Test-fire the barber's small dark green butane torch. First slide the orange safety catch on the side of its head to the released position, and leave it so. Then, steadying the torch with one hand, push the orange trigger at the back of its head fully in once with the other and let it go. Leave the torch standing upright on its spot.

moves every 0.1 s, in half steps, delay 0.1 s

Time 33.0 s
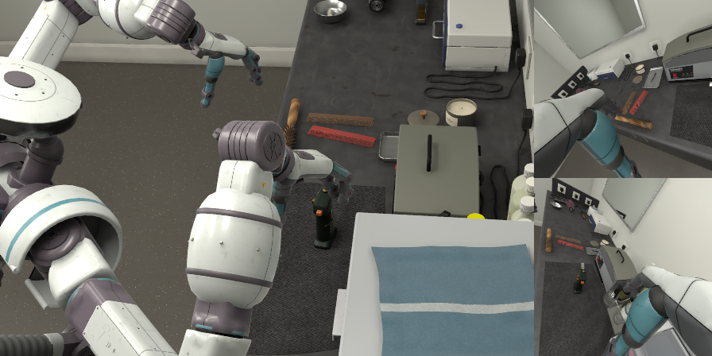C540 R497778548500600499580500559119t521486652i530630654m506630655e447796449 L457796675500600499419500441119t522514652i530370654m506370654e358765743

hold
Rt509505502i500504498m500501500
Rt546532501i502518492m500511498
Rt571569484i504529484m500528494
Rt563600459i506535476m500542485
Rt515607442i506530475m501544475
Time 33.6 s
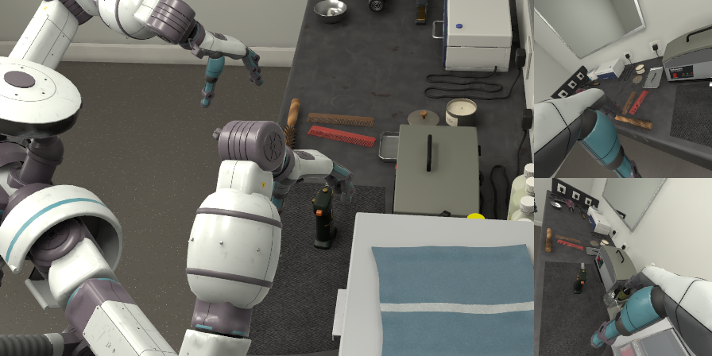C540 R497778548500600499581500559109t566515653i532647646m506643653e447796449 L457796675500600499419500441119t522514652i530370654m506370654e358765743

Rt480578454m501530478
Rt476537479i502507493m501512490
Rt485510496i501501499m500499501
Rt495495509i501491509m500468521
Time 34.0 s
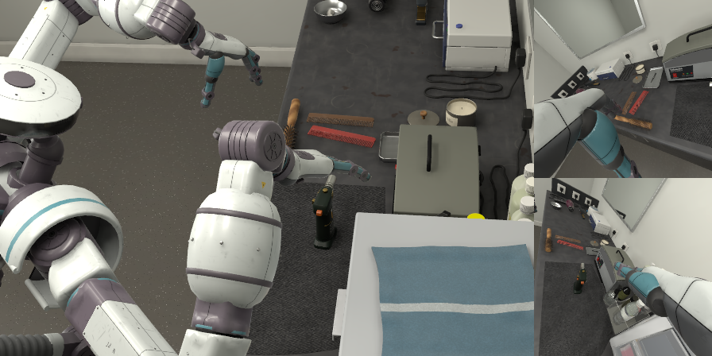C540 R497778548500600499581500559037t581623594i537675623m506687628e447796449 L458796675500600499419500441119t522514652i530370654m506370654e358765743

Rt490486517i502477518m500400519
Rt480479520i503473520m501372469
Rt471481514i503480513m501405433
Rt478486506i501487507m501462439
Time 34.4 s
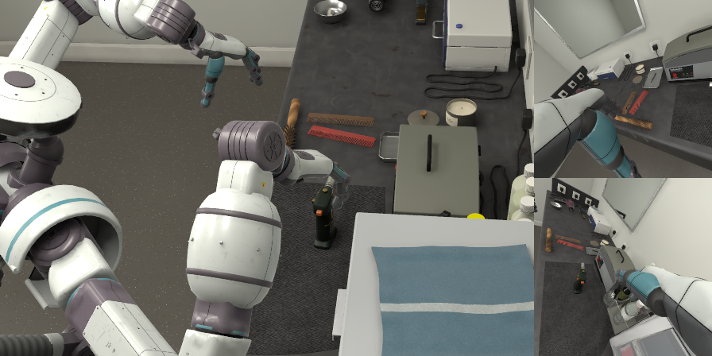C540 R497778548500600499581500559000t567611611i540654641m507587647e447796449 L458796675500600499419500441119t522514652i530370654m506370654e358765743

Rt489493501i499488505
Rt497497499m500500492
Rt499497502m500500493
Rt500497501i500499501 Li499500500m500502500
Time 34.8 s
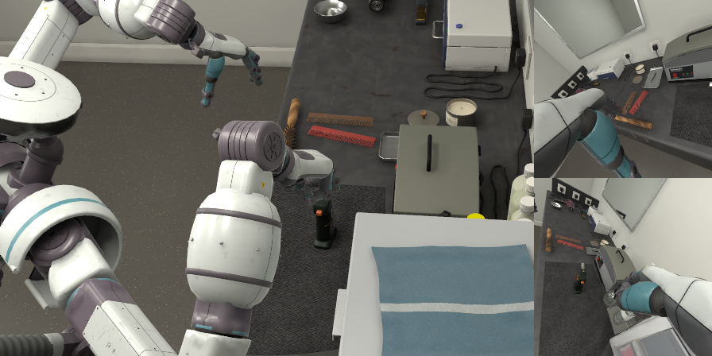C540 R497778548500600499581500559000t545599616i540637649m508550586e447796449 L457796675501600499419500441119t522514652i530370654m506370654e358765743

Rt500497501m500500497 Li497500500m500524498
Li495500500m500553482
Li493500499m502567454
Lm503549448
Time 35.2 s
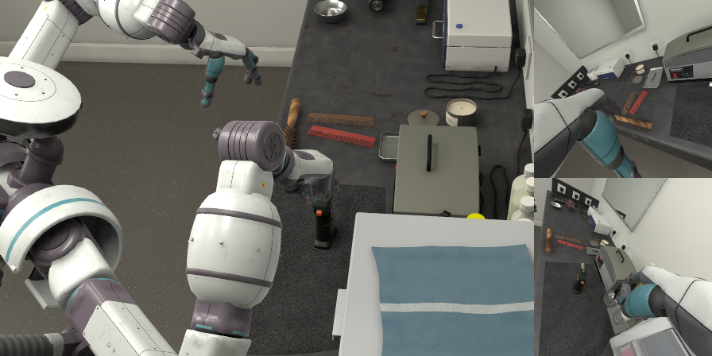C540 R497778548500600499581500559000t545596617i540636650m508550580e447796449 L457796675500600499419500441110t522514652i527370653m506397651e358765743

Lm502522463
hold
Lm500502492
Li499501500m500500494
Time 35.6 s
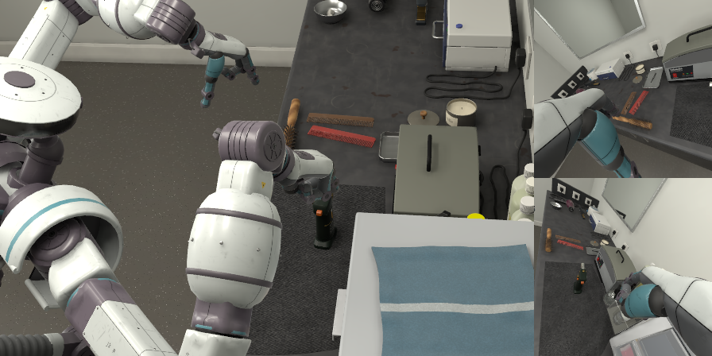C540 R497778548500600499581500559000t545595617i540636650m508550580e447796449 L457796675501600500419500441084t522514652i522374654m508445599e358765743

R496502507501498498500 L507500490499504498500t500497501i500504501
R488506518503492495500 L521500471499512496500t500493501i500507500
R481516530504486491500 L538502452496522495500t500490501i500507499
R477528538505484488500 L551502436496528493500t500489501i500507499e545508483
